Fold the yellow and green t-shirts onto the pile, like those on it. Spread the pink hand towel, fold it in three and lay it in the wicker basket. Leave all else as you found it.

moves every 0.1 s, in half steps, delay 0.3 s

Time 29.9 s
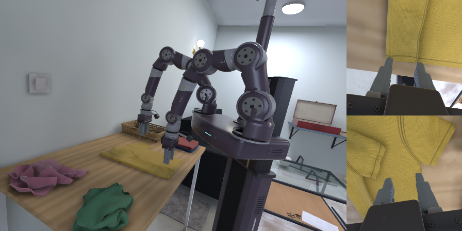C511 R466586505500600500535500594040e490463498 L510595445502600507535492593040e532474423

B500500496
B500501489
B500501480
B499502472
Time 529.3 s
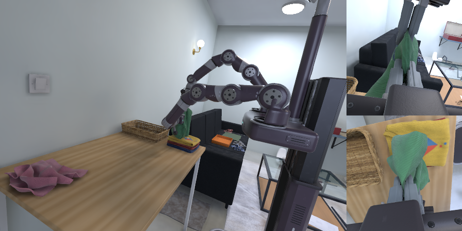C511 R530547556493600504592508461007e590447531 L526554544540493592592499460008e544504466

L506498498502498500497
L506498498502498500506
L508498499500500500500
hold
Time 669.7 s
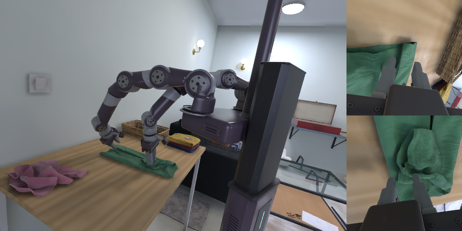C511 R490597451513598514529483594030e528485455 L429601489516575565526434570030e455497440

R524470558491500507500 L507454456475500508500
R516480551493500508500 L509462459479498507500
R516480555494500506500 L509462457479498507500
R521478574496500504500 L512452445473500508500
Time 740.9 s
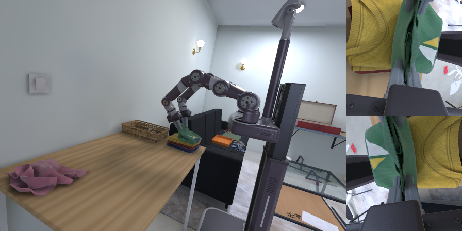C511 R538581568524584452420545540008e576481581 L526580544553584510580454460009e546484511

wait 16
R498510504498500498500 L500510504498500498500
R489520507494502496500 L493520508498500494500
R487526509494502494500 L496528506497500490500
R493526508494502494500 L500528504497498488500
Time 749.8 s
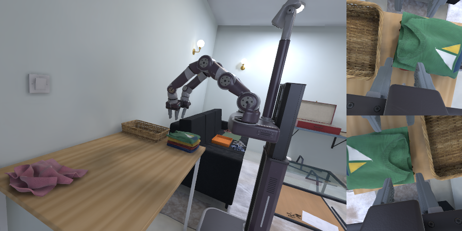C511 R522564576485594469410500544040e586461577 L510563552516594531590500456040e554463506

R529480490506520529500 L527484486513476519500
R531482490506520527500 L527484488513476519500
R531486490504520526500 L525486490515476517500
R531488492504520526500 L523488488515478515500
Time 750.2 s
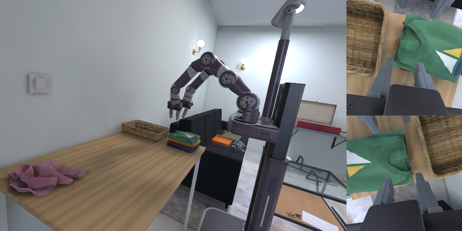C511 R525561575471592474416488552040e592454575 L513561550504593537594510466040e559456503

R529494494502520522500e490510493 L523488486513476517500e509502485
R528498496499522520500e478510496 L525488486513476517500e515510483
R526502498497524518500 L525492488513474513500
R524500500497526518500 L523498488513474511500
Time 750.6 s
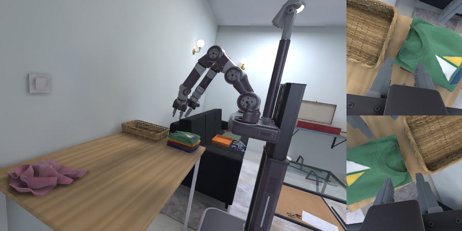C511 R530557573452586483428472563040e599448572 L517558547486588545596524484040e566449499

R520500499497526518500 L523502488515472509500
R520500499497526516500 L523502486515472509500
R520500499497526516500 L523502486513472509500
R522500502497526516500 L523500488513472509500
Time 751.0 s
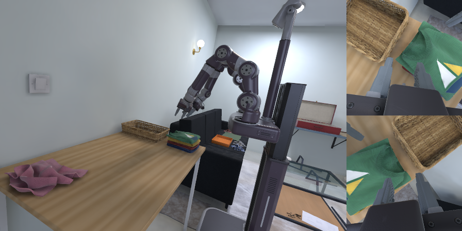C511 R533556573439579491444466575040e600446571 L520556545469582549594533505040e577451494

R522498502497526516500e476516492 L525500488516474507500e513532491
R522498504497526516500e475518490 L525500490516474507500e498520502
R522500504495526514500 L523500492515472509500e485510513
R522502506491524509500 L519498491514472507500e481506519
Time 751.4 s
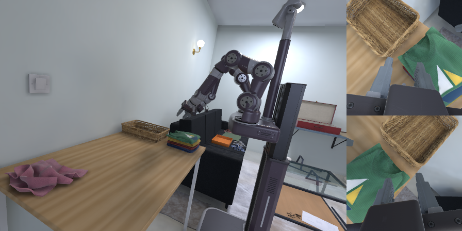C511 R537556573430572501463463585040e599446569 L523555542455574550589537526040e589457487

R522500504486522505500 L519496489514472499500e477502516
R522498504482522501500e482508495 L521496489515474489500e477500512
R522498504480522501500e486504495 L521496491515476485500e477498510
R522498504478522500500 L519496489515478485500
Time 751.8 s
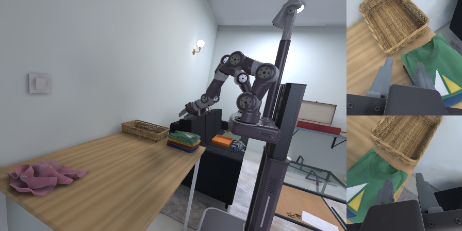C511 R541555574427567510481466592040e598447566 L525555538443567547581536547040e592456487

R522498504478522500500 L519496491515478483500
R524498504480522501500 L519494491515476483500
R524500504480522501500 L516486495515476485500
R522498504480520501500 L514478497517476489500
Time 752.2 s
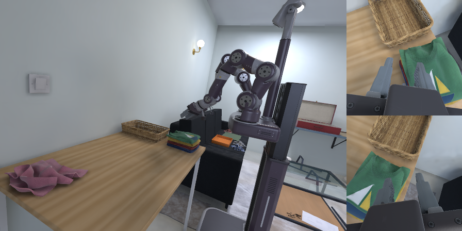C511 R544554574428569511497481598040e600445566 L528556535443569545575521563040e593454487

R522500504480520499500 L512472499519476489500
R522500504480522499500 L510466503521476489500
R522498504480522501500 L510466503521478491500
R522498504480522501500 L510468503521478491500
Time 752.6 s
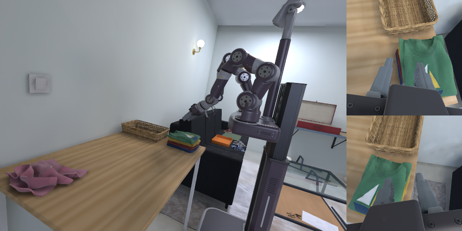C511 R548553574430571512512496599040e602444566 L532557531445573541564505577040e594452486

R524500504480522501500 L510468501519476491500
R522500504480520501500 L510468503519478491500
R518502503486512499500 L505470508514486497500
hold
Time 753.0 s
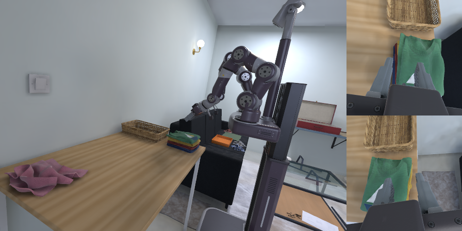C511 R552553575432572512526508596040e604442566 L534556528446575540552492585040e595450485

hold
hold
Re484510497 L501476518e471496512
Re486510497 L501476516e458488523
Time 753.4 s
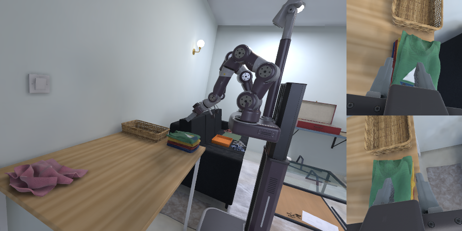C511 R552552575432573512533516593040e606441566 L535555527447575539544485589040e595449485

Re488510497 L508496507e441490536
Re488510497 Le435496539
Re488510497 L506504504e435496537
Re486510497 L506504504e437500536
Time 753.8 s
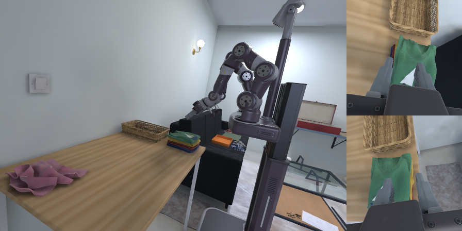C511 R554553574433574512533516593040e606441566 L534552528445573540544484588040e595446485

hold
R504502502500500498500 L506502504498500498500
R506504500499500490500 L503500508493500489500
R506508500497500480500 L503498512487500483500
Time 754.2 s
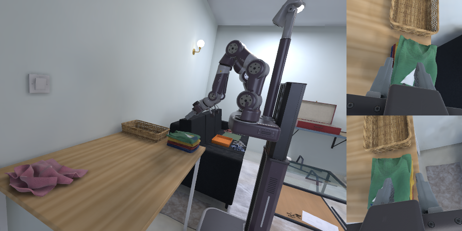C511 R554553575433573512533516593040e607441566 L534552528445573540544484588040e587442492

R506510502496500476500 L503494516485500479500
R506510502496500476500 L507494517486502477500
R506508502496500476500 L515492513485502479500
R510506501496500476500 L525490510483500481500
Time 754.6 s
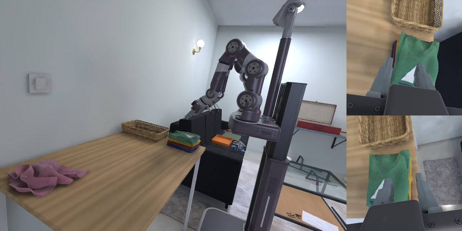C511 R554554575442581510535513593040e609439565 L533552529453581535543486589040e588440491

R516502499495500480500 L528488504485500483500
R522500502497500482500 L531490512491500485500
R528498504497500482500 L541500515491500487500
R532496500495500480500 L536498503485500487500
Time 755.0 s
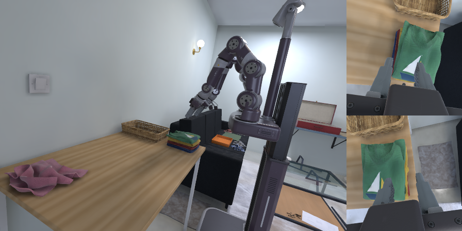C511 R555555574456590508537510592040e611438565 L535551528467591527542489590040e587436491

R537496493494500475500 L527490488481498485500
R539494493494498471500 L525484486481498485500
R540492495494498470500 L531492484481500481500
R542492495494500468500 L533494484481500481500
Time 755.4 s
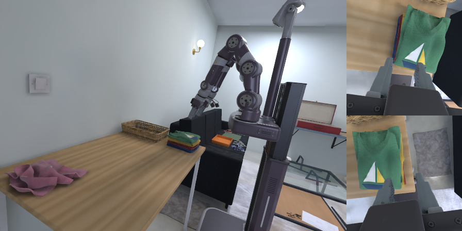C511 R561554573471595506538506592040e614436564 L539550526477596519540492591040e588435491

R543492493494500468500 L533494484483500481500
R532494494496500478500 L525494490487500485500
R518498497497500490500 L514498495493500491500
L508500501
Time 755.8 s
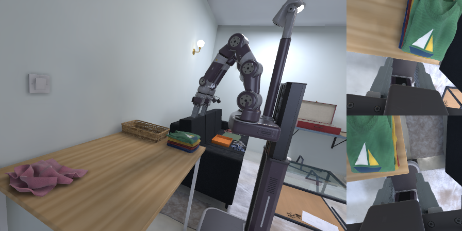C511 R568551571493600502539501592040e615434563 L545548522491599507540497592040e589434491

hold
hold
hold
hold
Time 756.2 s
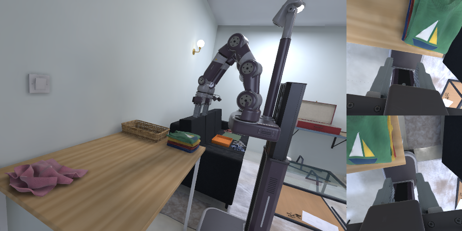C511 R570551571497600500539501592040e615434564 L546548522495600504540498592040e588434491

R504504502 L504502504
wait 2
L506500502
hold
B500501500
B501508500
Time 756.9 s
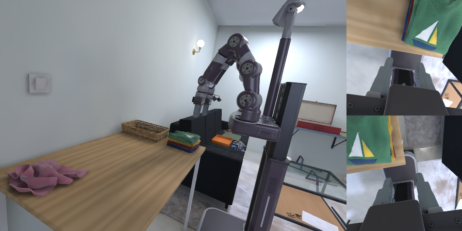C511 R570551571497600500539501592040e615435564 L546548522495600504540498592040e588434491

B502520500
B503534500
B505547498
B507558497
B508564498
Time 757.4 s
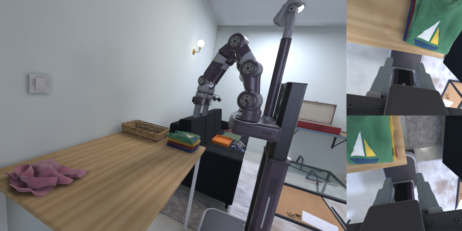C511 R569551566497600500538501592040e611435558 L545547517494600504539498592040e585434485

B506566501
R508502505500500500500 B505564502
R512500505 B504561501
B504554501
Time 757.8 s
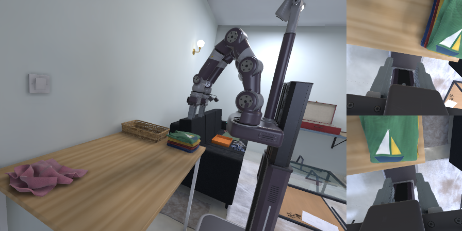C511 R556551545497600501539500592040e598435536 L532548496495600504540498592040e572435464

B503546501
B502535501
B502522501
B502510500
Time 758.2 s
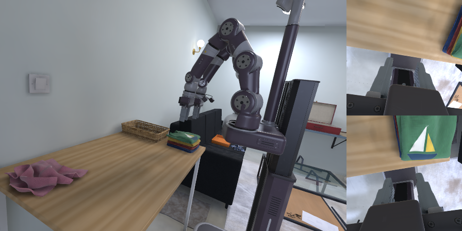C511 R545551523497600501538500592040e588435516 L521548474495600505540498592040e561435444

B503507500
B506513500
B511524500
B516535499
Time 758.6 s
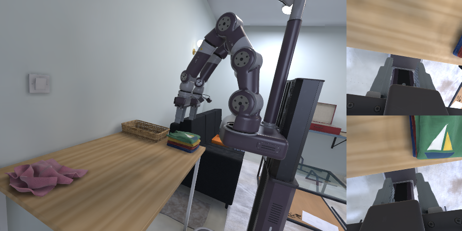C511 R540551516498600501538500592040e584435510 L517548467495600504539498592040e558435438

B521546497
B525554497
B526559499
B526560501
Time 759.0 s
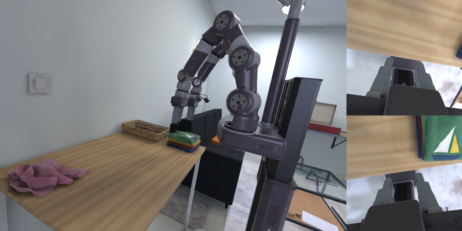C511 R534551510497600500538501592040e578435503 L511548461495600504539499592040e552435431

B526562501
B527563501
B527562500
B526560500
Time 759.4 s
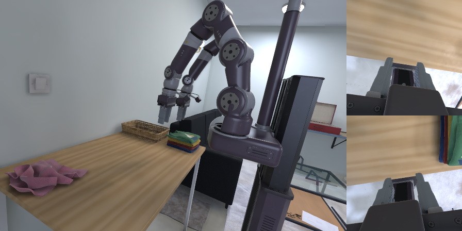C511 R515551491497600500539501592040e550437481 L491547442494600504540499592040e524436409

B524555500
B521549500
B518542499
B515534500
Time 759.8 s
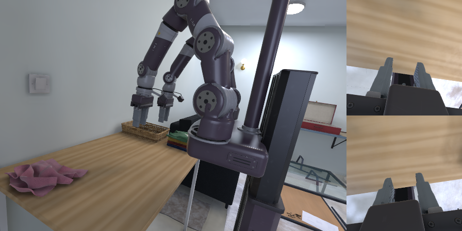C511 R492552471498600501539500592040e531436462 L468548422495600504540498592040e504436391

B511524500
B506513500
hold
hold
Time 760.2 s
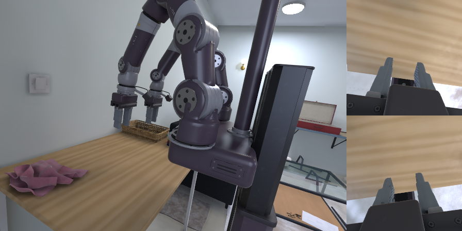C511 R479552458498600501539500592040e519437451 L455548409495600504540498592040e492436380

hold
hold
hold
hold
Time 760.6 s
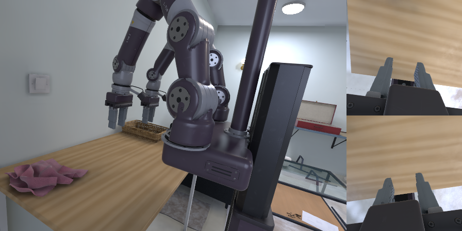C511 R478552458497600500539501592040e518436450 L455548409495600504540499592040e492436379

hold
hold
R477514484500494504496 L481514491500496502496
R448530470500488506500 L457532481500492502500
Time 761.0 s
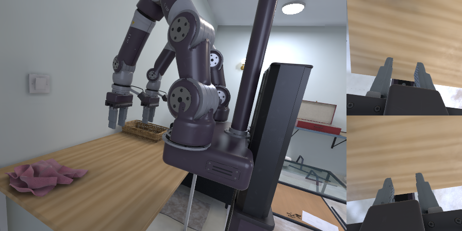C511 R478552457498600501539500592040e518437450 L454548408495600504540498592040e491436379

R433538461502486506500 L444544474500492500500
R431538461501486508500 L442542474502492502500
R435536459499486510500 L446540474500492504500
R437536461499486510500 L450540474500490504500
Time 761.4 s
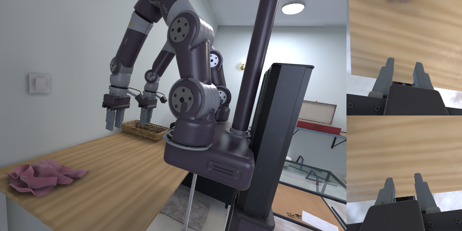C511 R471556454495600500534501594036e510441448 L449552406494600504537499593036e484440380

R437536461499486510500 L450540476500490502500
R435536461501484510500 L448540476500492502500
R435536461501484510500 L446540476500492504500
R435536461499486508500 L446540476502490504500
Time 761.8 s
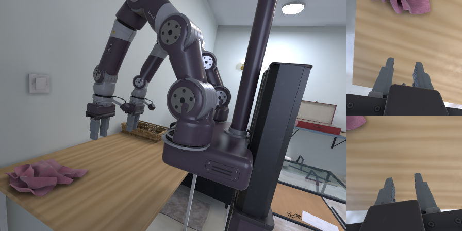C511 R459563447490600500526502597036e503447445 L438560401493600504532499595036e477445381

R435536461499486508500 L448540476502490504500
R436538463499486510500 L448540476500492504500
R442542468499486510500 L449542478500492504500
R450546472501486508500 L453546481500492504500
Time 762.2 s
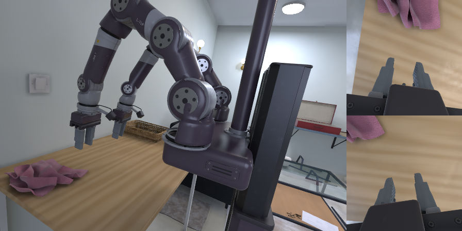C511 R443571438484599499514503599036e492459439 L426570396492600504524498597036e464455379

R452548474501488508500 L455550483500492504500
R454550477501488508500 L455552485500492504500
R454550477499488508500 L455552485502492504500
R454550475499488508500 L455552485502492504500
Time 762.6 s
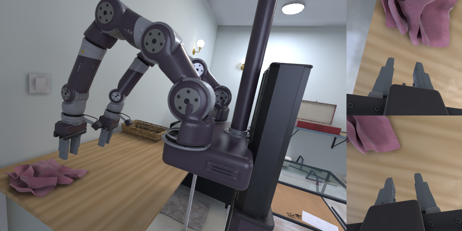C511 R432580432480598498505503600036e486468437 L416579392490599503520499598036e458462378

R454548475501488508500 L457550483502492504500
R458546477501488508500 L461548485500492504500
R473528486 L475530490
hold
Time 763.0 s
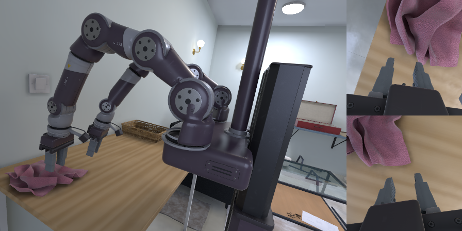C511 R421592426476597497496502600036e480484433 L405591388488599504513498599036e449476376

hold
hold
hold
hold
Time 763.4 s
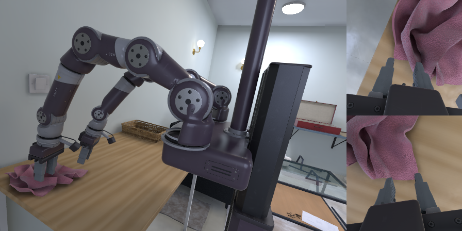C511 R416597424473596496491502600036e478489432 L401597386487599503511498599036e446481375

R500498500 L500498500
R500496500 L500496500
hold
R502496500 L502496500
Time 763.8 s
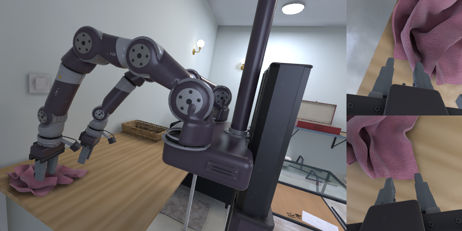C511 R416597424473596496491502600036e478489432 L401597386486599503511498599036e447481375

hold
hold
R498514502500502496500 L499522482498494494500
R496530502501502490500 L497546464499488490500
R492540501501504486500 L494556466499488488500
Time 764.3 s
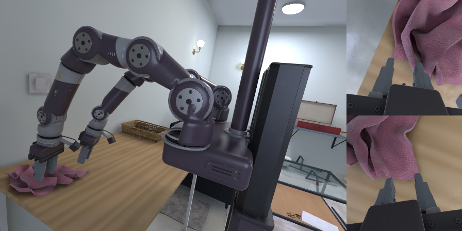C511 R416596423473596496491502600036e478489432 L401597386486599503511498599036e446481375

R492538499501504486500 L495552480499490490500
R494534500501506486500 L498538496498494494500
R498528500501504486500 L501522508498498496500
R502520500501502490500 L503508518
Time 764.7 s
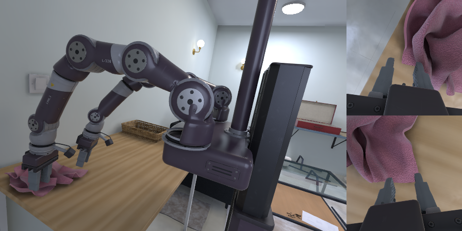C511 R414603423480598497494502600036e477501432 L400606380494600502504499600036e442492372

R504518500 L502502524
R502514500500500498500 L502500526
R502508500 L502502524
R502502502 L501500514
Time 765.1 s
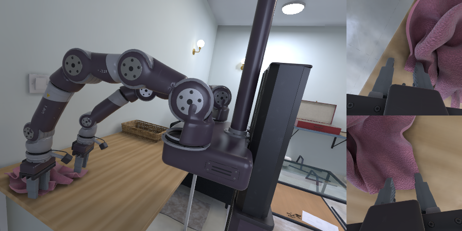C511 R413608423489599498496501600036e476512432 L399610382497600501502499600036e442496374

R502500502 L502498506
hold
hold
hold
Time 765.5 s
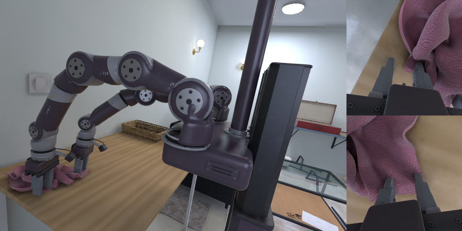C511 R413610423490599498496501600036e476514432 L399611385497600501502499600036e442497376

hold
R504496500
R506496500
hold
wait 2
